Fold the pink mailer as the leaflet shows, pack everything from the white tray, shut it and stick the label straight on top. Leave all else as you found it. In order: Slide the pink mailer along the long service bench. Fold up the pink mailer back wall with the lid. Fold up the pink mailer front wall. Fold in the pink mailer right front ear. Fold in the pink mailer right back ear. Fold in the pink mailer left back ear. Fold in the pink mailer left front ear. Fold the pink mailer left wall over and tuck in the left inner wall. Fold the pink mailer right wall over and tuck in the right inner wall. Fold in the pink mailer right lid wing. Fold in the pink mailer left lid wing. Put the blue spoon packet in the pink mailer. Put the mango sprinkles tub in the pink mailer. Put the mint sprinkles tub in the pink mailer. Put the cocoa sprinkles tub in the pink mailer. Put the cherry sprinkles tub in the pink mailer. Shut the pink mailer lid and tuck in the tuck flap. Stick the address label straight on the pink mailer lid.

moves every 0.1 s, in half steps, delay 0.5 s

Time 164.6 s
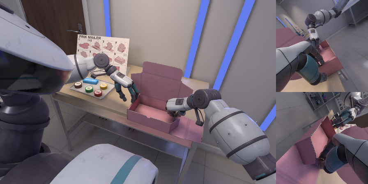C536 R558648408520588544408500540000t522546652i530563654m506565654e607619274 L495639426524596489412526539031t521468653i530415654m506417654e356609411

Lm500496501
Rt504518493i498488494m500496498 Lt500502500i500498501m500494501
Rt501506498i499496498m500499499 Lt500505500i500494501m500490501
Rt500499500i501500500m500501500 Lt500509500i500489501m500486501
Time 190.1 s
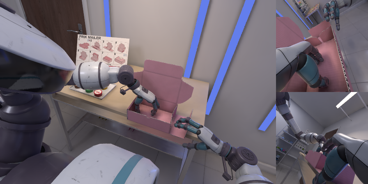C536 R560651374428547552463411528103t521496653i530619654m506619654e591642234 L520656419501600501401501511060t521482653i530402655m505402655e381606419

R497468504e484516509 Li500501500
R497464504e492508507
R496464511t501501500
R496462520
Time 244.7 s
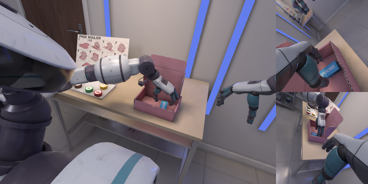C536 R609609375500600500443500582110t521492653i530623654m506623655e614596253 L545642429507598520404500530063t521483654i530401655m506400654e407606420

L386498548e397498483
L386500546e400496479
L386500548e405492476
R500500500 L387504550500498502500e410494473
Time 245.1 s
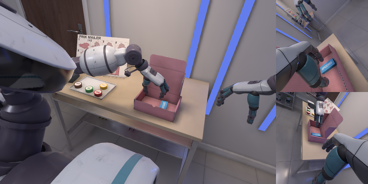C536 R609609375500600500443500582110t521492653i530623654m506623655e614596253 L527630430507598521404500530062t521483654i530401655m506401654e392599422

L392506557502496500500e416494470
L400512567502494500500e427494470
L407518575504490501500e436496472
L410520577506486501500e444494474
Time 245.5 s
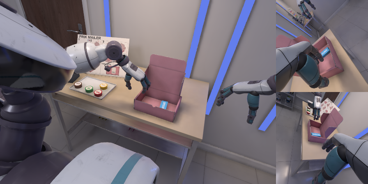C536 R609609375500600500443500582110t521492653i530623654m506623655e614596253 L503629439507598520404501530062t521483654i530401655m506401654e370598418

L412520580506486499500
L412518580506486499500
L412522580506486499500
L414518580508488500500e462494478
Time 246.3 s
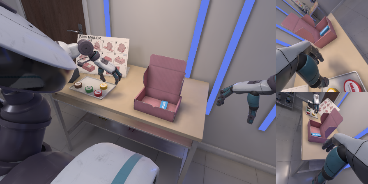C536 R609609375500600500443500582110t521492653i530623654m506623655e614596253 L461635470505596527401500516062t521483654i530401655m506401654e340597406

hold
L504534503500498500500t501502500i500498500m500498500
L505566505t501504500i500496500m500495500
L504568503
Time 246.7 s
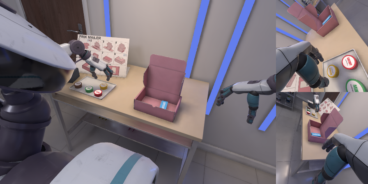C536 R609609375500600500443500582110t521492653i530623654m506623655e614596253 L447638482504595531400501510062t521483654i530401655m506401654e333596402

L502546502t500503500
L500536500
L500532498
L500520498
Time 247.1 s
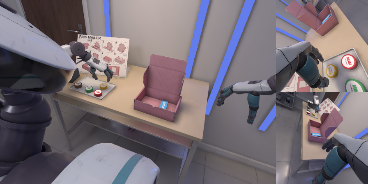C536 R609609375500600500443500582110t521492653i530623654m506623655e614596253 L448643483503595531400500509064t521484654i530400655m506400654e334597402

L500508500
hold
hold
Lt500498500i500501500m500502500
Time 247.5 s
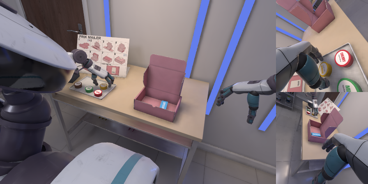C536 R609609375500600500443500582110t521492653i530623654m506623655e614596253 L448653483503595531400501509071t522488654i530397655m506396654e334602401

Lt500495500i500505500m500505500
hold
Lt500496500i500505500m500505500
Lt500496500i500505500m500505500
Li500505500m500505500
Lt500496500i500506500m500505500
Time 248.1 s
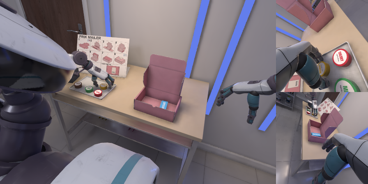C536 R609609375500600500443500582110t521492653i530623654m506623655e614596253 L448655483503595531400500509069t522487654i530397655m506397654e335603401

Lt500496500i500506500m500505500
Lt500496500i500506500m500505500
Lt499500500i500501500m500505500
Lm500505500
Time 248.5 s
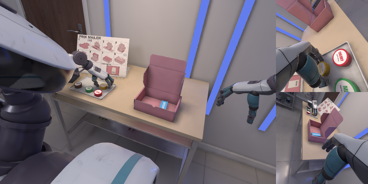C536 R609609375500600500443500582110t521492653i530623654m506623655e614596253 L448655483503595531400500509057t522481654i530404655m506404654e334603401

Lt500496499i500503499m500500499
Lt501490499i500507499m500500499
Lt501486498i499509498m500501499
Lt501487498m500503499
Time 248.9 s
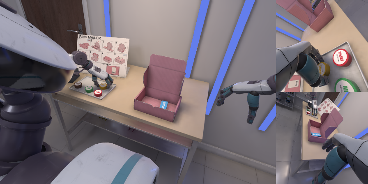C536 R609609375500600500443500582110t521492653i530623654m506623655e614596253 L448655483503595531400501509048t522479654i530410655m506410654e334603401

Lt501487498i499509498m500504499
hold
hold
hold
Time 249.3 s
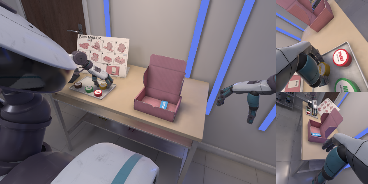C536 R609609375500600500443500582110t521492653i530623654m506623655e614596253 L448655483503595531400501509047t521478653i530411655m506410654e334603401

hold
L500496500
L500476500e497482504
L498448500
L497420493
L502406482
L524414464
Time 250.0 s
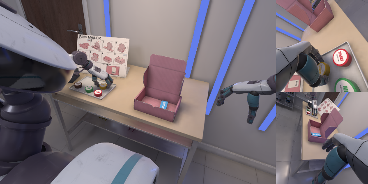C536 R609609375500600500443500582110t521492653i530623654m506623655e614596253 L448655483503595531400500509045t521477653i530411655m506411654e334603401

L548436447
L569466435500502502500e518490514
L578486428e527496518
L583496427500504500500e531504519
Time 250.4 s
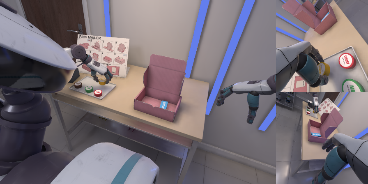C536 R609609375500600500443500582110t521492653i530623654m506623655e614596253 L448642482503595531400501509045t521477653i530411654m506411654e333598402

L583498427e535510520
L585498428e544510524
L585496428498502498500e550508525
L588496432e556508526
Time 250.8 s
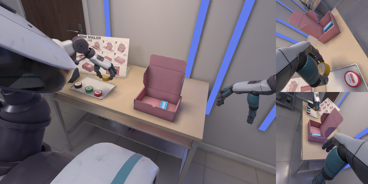C536 R609609375500600500443500582110t521492653i530623654m506623655e614596253 L459631470503595531400500510045t521477653i530411654m506411654e335595404

L591498437
L595500446500502500500
L599502455
L602504460e590506529
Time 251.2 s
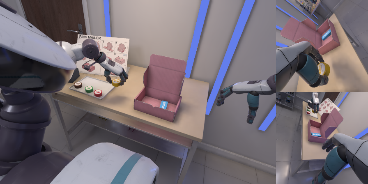C536 R609609375500600500443500582110t521492653i530623654m506623655e614596253 L477630454503595531401500511045t521477653i530411654m506411654e343596408

L604504462
L605506467
L601518476
L582542507
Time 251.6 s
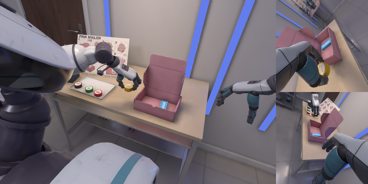C536 R609609375500600500443500582110t521492653i530623654m506623655e614596253 L497630442504595531401500512045t521477653i530411654m506411654e357598414

L560566537
L542582556e536532493
L530582559e526528493
L516560540
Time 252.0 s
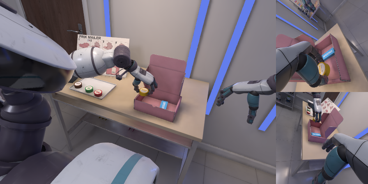C536 R609609375500600500443500582110t521492653i530623654m506623655e614596253 L519631434503595530401500512045t521477653i530411654m506411654e379600420

L503540515
L497524504
L496524501
L498516502
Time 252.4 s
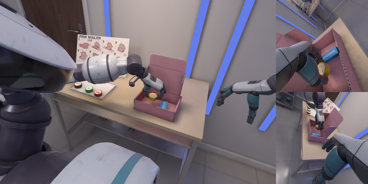C536 R609609375500600500443500582110t521492653i530623654m506623655e614596253 L532645442503595530401499512045t521477653i530411654m506411654e392606420

hold
hold
hold
Lt501491499i500507499m500503500
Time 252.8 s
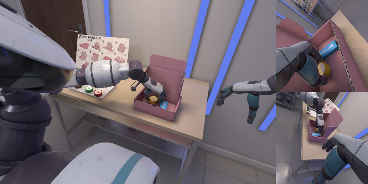C536 R609609375500600500443500582110t521492653i530623654m506623655e614596253 L533654445504595531401500512045t521477653i530411654m506411654e394610419

Lt500497500i500502500m500501500
Lt500501500i500499500m500499500
hold
Li500499500m500499500
Lt500501500i500499500m500499500
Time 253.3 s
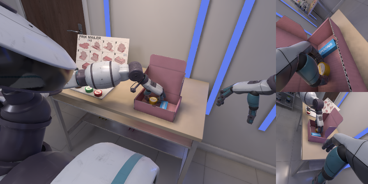C536 R609609375500600500443500582110t521492653i530623654m506623655e614596253 L533655445504595531401500512045t521477653i530411654m506411654e394611419

Lt500503500i500497500m500497500
Lt500507500i500491500m500493500
Lt500507500i500489500m500491500
Lt500504500i500493500
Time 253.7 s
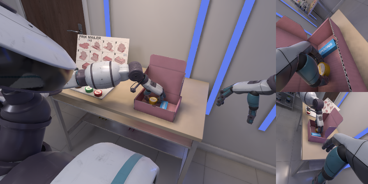C536 R609609375500600500443500582110t521492653i530623654m506623655e614596253 L533655445504595531401500512049t521479653i530410655m505410654e394611419

hold
hold
Lm500499500
hold
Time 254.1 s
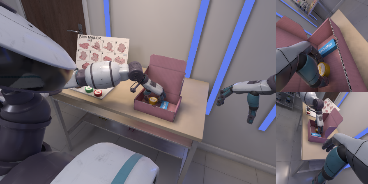C536 R609609375500600500443500582110t521492653i530623654m506623655e614596253 L533655445504595531401500512059t521483653i530403655m505404654e394611419

L500496500
L500472500
L499444494
L486422469
L469418442e467462510
L444418443
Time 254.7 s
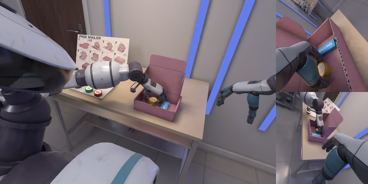C536 R609609375500600500443500582110t521492653i530623654m506623655e614596253 L533655445504595531401500512066t521486653i530399655m505399654e394611419

L425432460
L405458495
L391484524
L383496541e391488475
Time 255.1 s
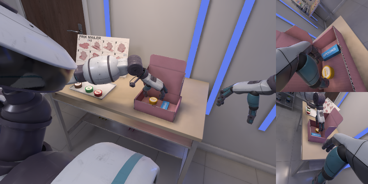C536 R609609375500600500443500582110t521492653i530623654m506623655e614596253 L531643441504595531401500513066t521486653i530399655m505399654e393607420

L383500543e392482471
L385500543498498502500e397486466
L386504546498494502500e403488463
L388510546500490502500e408486460
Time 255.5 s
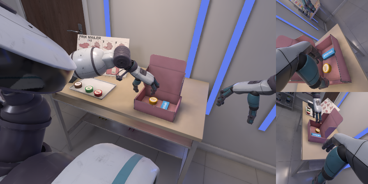C536 R609609375500600500443500582110t521492653i530623654m506623655e614596253 L514630435505595532401501513067t521486653i530399655m505399654e379601420

L390514549500488500500e415486458
L390514549500486500500
L390516549500484502500
L392516547500484502500
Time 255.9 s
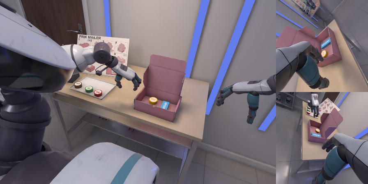C536 R609609375500600500443500582110t521492653i530623654m506623655e614596253 L489630444504595531401501512067t521486653i530399655m505399654e356598414

L392516547500484500500
L390516547500486500500e436478452
L390516549500486502500e440476453
L392514549500484500500e450476457
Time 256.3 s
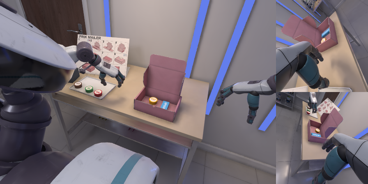C536 R609609375500600500443500582110t521492653i530623654m506623655e614596253 L465633455501595531400501502067t521486653i530399655m505399654e336595404

L399516544500486500500
L435510527500492502500
hold
hold
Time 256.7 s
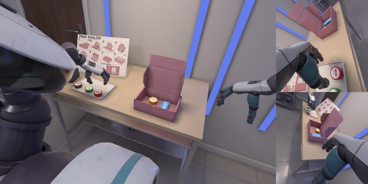C536 R609609375500600500443500582110t521492653i530623654m506623655e614596253 L442636465498595531400501491067t521486653i530399655m505399654e321592394

hold
hold
hold
L498500502
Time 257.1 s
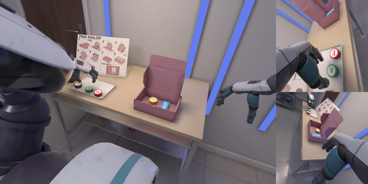C536 R609609375500600500443500582110t521492653i530623654m506623655e614596253 L424639472495595530401500483067t521486653i530399655m505399654e312588385

hold
hold
hold
L502536502t501502500i500497500m500497500
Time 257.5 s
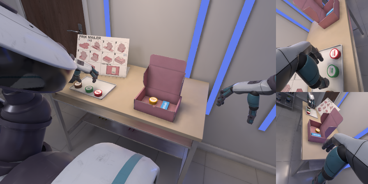C536 R609609375500600500443500582110t521492653i530623654m506623655e614596253 L425638472495595531401500483067t521486653i530399655m505399654e313588386

L503568507
L503568507i500498500
L502546502t500501500
L500536498
L500530498
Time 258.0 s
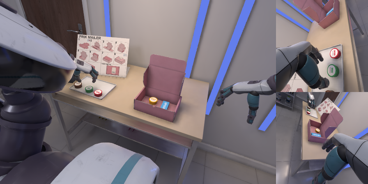C536 R609609375500600500443500582110t521492653i530623654m506623655e614596253 L425638472495595531401500483067t521486653i530399655m505399654e312588386

L500520500
hold
hold
hold
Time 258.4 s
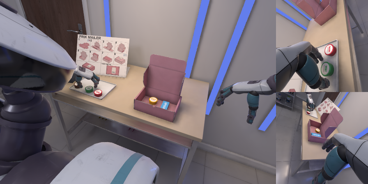C536 R609609375500600500443500582110t521492653i530623654m506623655e614596253 L425651473495595530401500483071t522487653i530396655m505396654e314592386

Lt500497500i500503500m500503500
Lt500495500i500505500m500505500
hold
Lt500496500i500505500m500505500
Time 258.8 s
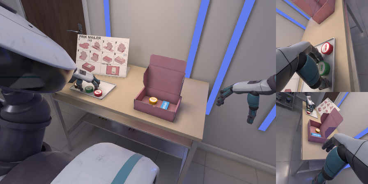C536 R609609375500600500443500582110t521492653i530623654m506623655e614596253 L425655473495595531401500483071t522488653i530396655m505396654e314594386

Lt500496500i500505500m500505500
Li500505500m500505500
Lt500496500i500505500m500505500
Lt500496500i500505500m500505500
Lt500496500i500506500m500505500
Lt500496500i500506500m500505500
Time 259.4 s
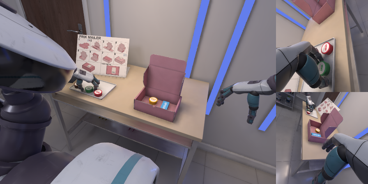C536 R609609375500600500443500582110t521492653i530623654m506623655e614596253 L425655473495595531401500483061t522483653i530401655m505401654e314594386

Lt500501500i501500500m500505500
Li500499500m500501500
Lt500494499i500504499
Lt500488498i500508498m500501499
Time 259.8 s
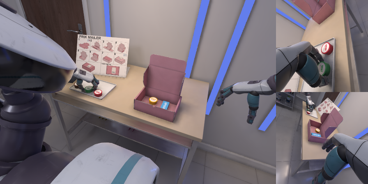C536 R609609375500600500443500582110t521492653i530623654m506623655e614596253 L425655473495595531401500483051t522479653i530407655m505408654e314594386

Lt500486498i500510498m501503499
hold
Lt501488498m500504499
hold
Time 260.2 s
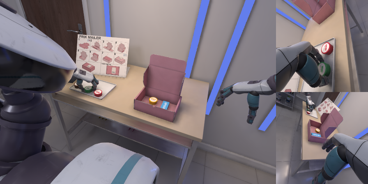C536 R609609375500600500443500582110t521492653i530623654m506623655e614596253 L425655473495595531401500483049t522479654i530409655m505412655e314594386

hold
hold
hold
hold
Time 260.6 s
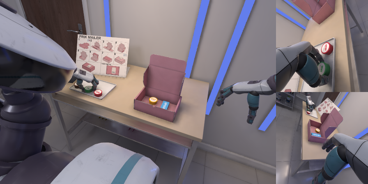C536 R609609375500600500443500582110t521492653i530623654m506623655e614596253 L425655473495595531401500483045t521477653i530410654m506412654e314594386

L500486500
L500464500
L498434498e494478499
L496410489t502488499e492468498
L514406481500502500500e497472504
L545424469500506500500
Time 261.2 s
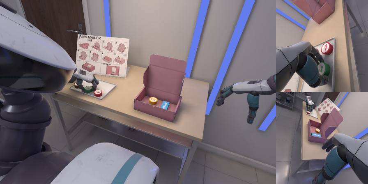C536 R609609375500600500443500582110t521492653i530623654m506623655e614596253 L425655473495595530401500483045t521476653i530410654m505412654e314594386

L575452465500510500500
L592478462500512500500
L600494462498512500500
L600498460498514500500e558516547
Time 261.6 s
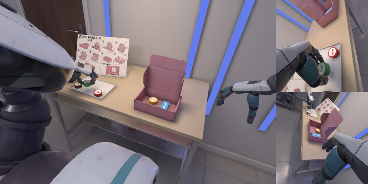C536 R609609375500600500443500582110t521492653i530623654m506623655e614596253 L425639472495595531401500483045t521477653i530410654m505412654e313589386

L600498460500514500500
L601496458500514500500
L601498458500514500500
L600496460500514498500e571516541
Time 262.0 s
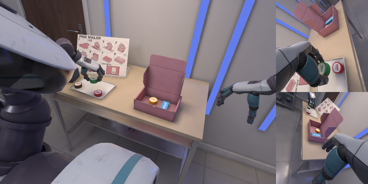C536 R609609375500600500443500582110t521492653i530623654m506623655e614596253 L442631464497595531400500491045t522477653i530410654m505412654e318589391

L600498462500514498500e573514540
L600498460500512498500e578514539
L602500460500510500500e582514538
L602498462e586510536
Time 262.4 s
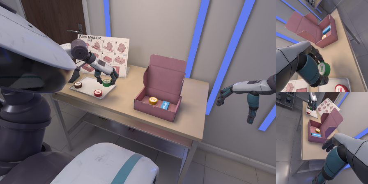C536 R609609375500600500443500582110t521492653i530623654m506623655e614596253 L463630455500595531400500501045t522477653i530410654m505412654e331594401

L602500462e589510533
L602504462500502498500e590512527
L602502462e593510524
L602502464e596508520
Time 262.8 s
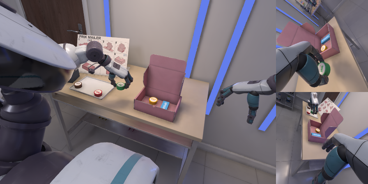C536 R609609375500600500443500582110t521492653i530623654m506623655e614596253 L485630446503595531401500510045t522477653i530410654m505412654e347597410

L598516482e593512515
L590534509
L572552537
L550562562
